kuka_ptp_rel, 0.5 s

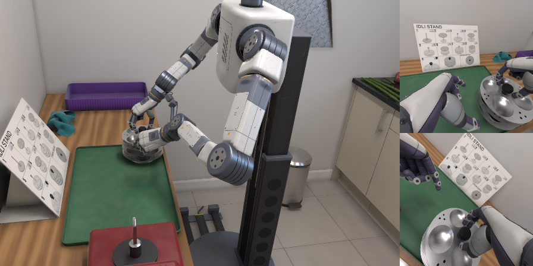R joints 16 49 -58 125 7 -68 59, 401 -157 139, 0 -1 -100, 98 18 0, 38, tips 14 20 124, 24 73 125, 6 74 125, -10 41 62, -21 39 56. L joints 27 39 -80 118 -9 -49 112, 390 -15 147, 3 -63 -77, -100 -4 0, 61, tips 15 5 124, 15 -98 125, 6 -44 74, -10 -41 66, -22 -39 60. Torso joints 878. Base. Camera 466 1201 862, -20 -86 -48, -98 19 6

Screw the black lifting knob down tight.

R: PTP_REL {A1 21.92, A2 9.01, A3 -17.34, A4 -9.31, A5 48.04, A6 27.29, A7 -62.08}
R: GRIP(38.6)
R: SET_middle({middle_x 1.0, middle_y 0.7, middle_z 0.0})
R: SET_ring({ring_x 0.1, ring_y 0.1, ring_z 3.6})
R: SET_little({little_x -0.5, little_y 0.1, little_z 0.9})
L: PTP_REL {A1 13.10, A2 -2.83, A3 -7.41, A4 -7.40, A5 16.25, A6 11.91, A7 -14.11}
L: GRIP(61.0)
